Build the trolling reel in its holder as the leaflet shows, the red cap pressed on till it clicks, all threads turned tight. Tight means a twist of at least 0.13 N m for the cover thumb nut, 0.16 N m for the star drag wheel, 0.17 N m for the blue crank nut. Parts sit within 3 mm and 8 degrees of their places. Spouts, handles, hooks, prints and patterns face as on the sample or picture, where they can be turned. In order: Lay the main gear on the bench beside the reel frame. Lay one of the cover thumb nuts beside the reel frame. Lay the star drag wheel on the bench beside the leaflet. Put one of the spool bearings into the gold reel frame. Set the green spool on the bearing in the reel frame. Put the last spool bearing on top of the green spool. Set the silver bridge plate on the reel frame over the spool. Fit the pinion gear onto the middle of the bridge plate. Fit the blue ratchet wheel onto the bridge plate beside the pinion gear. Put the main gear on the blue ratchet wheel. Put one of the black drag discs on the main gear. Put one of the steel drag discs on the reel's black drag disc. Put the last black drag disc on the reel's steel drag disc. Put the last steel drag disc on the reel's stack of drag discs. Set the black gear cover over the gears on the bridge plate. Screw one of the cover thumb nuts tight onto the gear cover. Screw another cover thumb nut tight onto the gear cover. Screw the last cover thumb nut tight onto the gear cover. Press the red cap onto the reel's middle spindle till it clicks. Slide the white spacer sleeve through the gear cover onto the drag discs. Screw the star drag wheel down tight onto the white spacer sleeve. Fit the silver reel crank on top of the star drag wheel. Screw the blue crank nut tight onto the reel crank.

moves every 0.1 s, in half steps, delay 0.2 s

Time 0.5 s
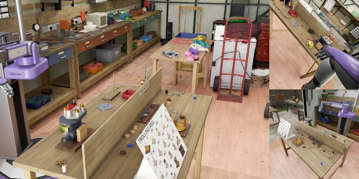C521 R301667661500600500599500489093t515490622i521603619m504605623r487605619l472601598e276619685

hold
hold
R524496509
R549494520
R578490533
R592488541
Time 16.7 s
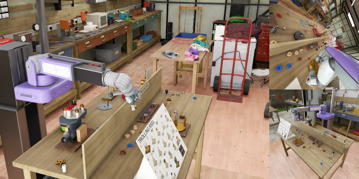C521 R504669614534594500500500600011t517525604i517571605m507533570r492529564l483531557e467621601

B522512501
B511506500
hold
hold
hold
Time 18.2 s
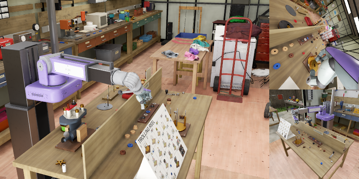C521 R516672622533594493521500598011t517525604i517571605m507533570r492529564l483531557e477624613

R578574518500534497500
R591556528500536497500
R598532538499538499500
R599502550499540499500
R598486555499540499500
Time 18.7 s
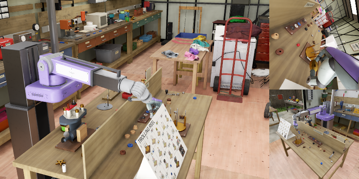C521 R534689629529594482553500585011t517525604i517571605m507533570r492529564l483531557e485638623

R591494542500540497500
R585518522500540497500
R574552497499538499500
R564576476499536499500
R549594459499532499500
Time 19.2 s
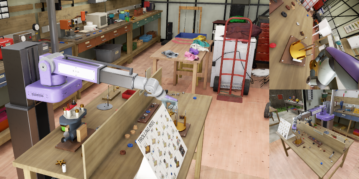C521 R557691638521594473579500562011t517525604i517571605m507533570r492529564l483531557e501640639

R538596450499528499500
R529598448500524500500
R524594448500522500500
R517580455499516499500
R510560465499512499500
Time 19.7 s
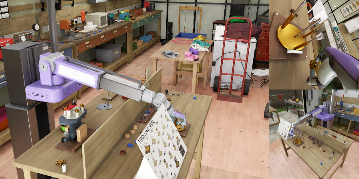C521 R567715627513594469591500541011t517525604i517571605m507533570r492529564l483531557e513658638

R504532479
hold
hold
Rt500503499i500496498
Ri500497499m500500502r500501500l501500503
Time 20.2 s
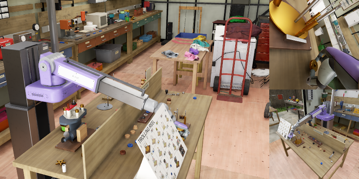C521 R570725621511594468594500534011t517525604i517571605m507533570r492529564l483531557e516670634

Rm500500504r500501501l501500504
Rt500503499m500500505r500501502
Rr499500502l500500504
R499496499
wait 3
R497504500
R497512500
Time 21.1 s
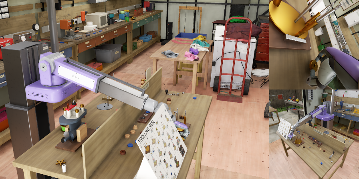C521 R570725621511594468594500534012t517525604i517571605m507533575r492529569l482531561e516670634

R500516500
R500514500
hold
hold
hold
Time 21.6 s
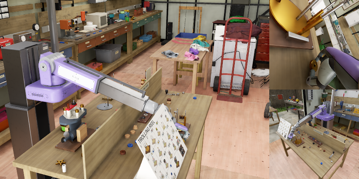C521 R570728621512594468594500534012t517525604i517571605m507533575r492529569l482531561e517673634

R497500500
hold
Rt500501500i500498499r500500499
Rt500500501i500499500r500500501l500500501
Rt500499500i500501500r499500500l500500499
Rr500500499l500500499
Rt500499499i500502500r500500499l501500500
Rt500498500l500500501
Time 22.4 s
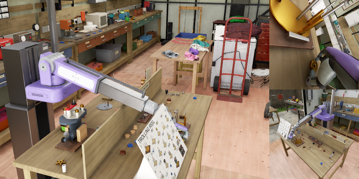C521 R570728621512594468594500534013t517524605i517571605m507533575r491529569l482531561e516673634

Rt499495502i499506501m500500501r500500501
Rt499493503i499510502m500501506r500501503l500501505
Ri499511502m500502508r500501506l500501506
Ri498509501m500503508r500501507
Ri499506501m500502506
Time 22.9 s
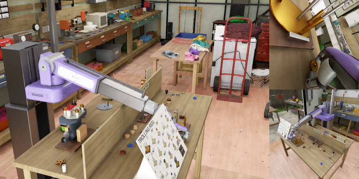C521 R570729621512594468594500534019t517520606i517576605m507533577r492530570l482531562e516673634

Rm500502504r500501503l500501505
Rt500497500i500499500
hold
Ri500497500
hold
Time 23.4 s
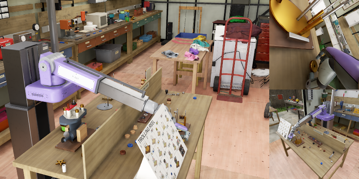C521 R570728621511594468594500534028t516517607i515584606m507536586r492531578l482532570e517673634

Rt500497500i500497500
R497498497i500497500
R496478499i500497500
R487458501t500498500i500497500
R460450512t501500500i500499499
R432460520t500501500
R427476523
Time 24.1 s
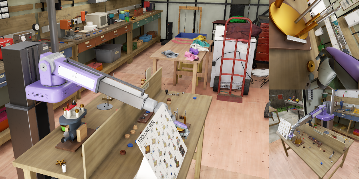C521 R568724622511594468594500534028t516515607i516579606m507536586r492531578l482532570e516670634

R442490522
R469498514
hold
R497498500
hold
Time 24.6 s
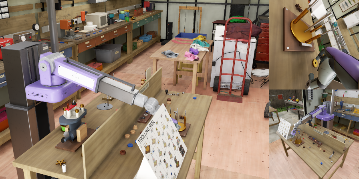C521 R556720626512594468594500534027t516516607i516579606m507536587r492531578l482532570e502665639

hold
Ri500501502m500500501
Rt501496506i501507509m499505509
Rt503488511i502516513m498519526
Rt500480513i505522510m499547534
Rt496479509i506517505m501557527
Rt499486504i506508501
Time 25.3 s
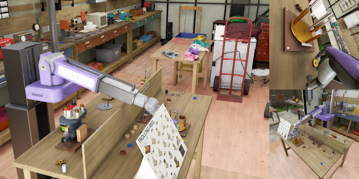C521 R556720626511594468594500534045t518509615i517590617m505546604r492531578l482532570e502665639

Rt501493501m501526501
Rt502497500i502501500m500513499
Rt499498500
R496484501t498505500i500498501m500496500
R492458509t499509500i500494502m500490500
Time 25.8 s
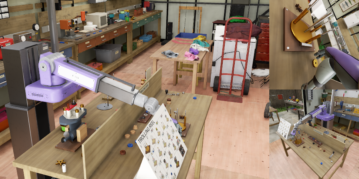C521 R556720626511594468594500534093t517491622i524603619m506603623r492531578l482532570e502665639

R485426518503502500500t499512500i500491503m500489500
R479404527504502501500t500511500i500490503m500490500
R476394535506500503500t500511500i500489502m500490500
R473392544t500511500i500489501m500489500
R472396554504500501500t500509500i500489501m500489500
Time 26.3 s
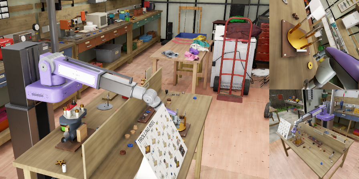C521 R553705630511595469594500533074t515503622i524594622m506591623r492531578l482532570e500654642

R469402565507500501500t500507500i500489500m500489500
R468412575507500501500t500505500i500489500m500488500
R466422582506500503500t500505500i500490500m500494500
R465434592506500503500t500506500i500495500m500494500
R467446599507500501500t500507500i500495500
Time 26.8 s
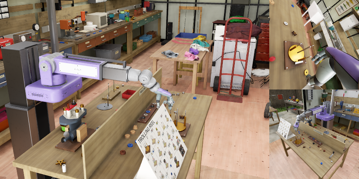C521 R546681646510596473594500533044t515515622i524576623m506574623r492531578l482532570e493633653

R465460606508500503500t500508500i500496500
R467470610t500499500m500497500
R468482612506500503500t500504499i499495500m500496499r500499498l501500499
R468490612507500501500t500502500i500499500m501500500r499500500l501500500
R467496613508500503500t500504499i500499499m500500499
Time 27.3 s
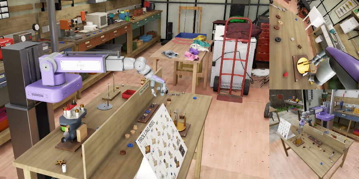C521 R538671672508597478594500533031t515522622i524569623m506569623r492531578l482532570e485623672

R467500613t500502500i500502500m500502500r500500501
R467502613506498503500
R465502615507498501500
R465500612507500501500
R465498612
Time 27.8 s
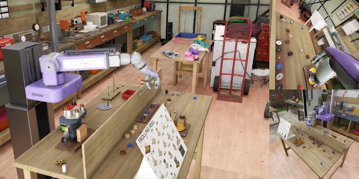C521 R530671701506598482594500533028t515526622i523569623m506569623r491531578l482532570e477622694

R462498612506500503500
R461498613
R460498612507500501500
R461498611
R461498611506500503500
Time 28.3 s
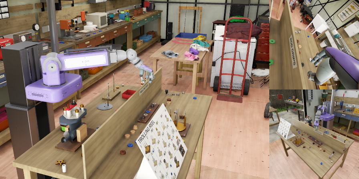C521 R521671729505599486594500533028t515526622i523569623m506569623r491531579l482532570e470622715

R460496612504498501500
R458496611504498501500
R457496609504500501500
R457496609506500503500
R457496609
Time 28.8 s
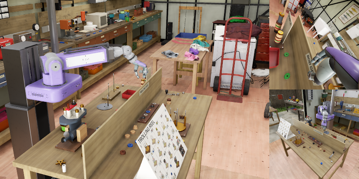C521 R511670757504599489594500533028t515526622i523569623m506569623r491531579l482532570e463621736

R455496611504500501500
R455496611504500501500
R455498608
R455502608504498501500
R455508608
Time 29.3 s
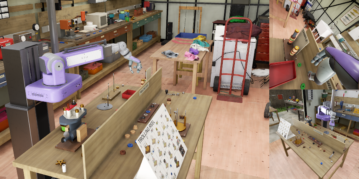C521 R501670785503600492594500533028t515526622i523569623m506569623r491531579l482532570e455621758

R457514606504500501500
R457522606504500501500
R457528606506500503500
R458536602
R461546599504500501500
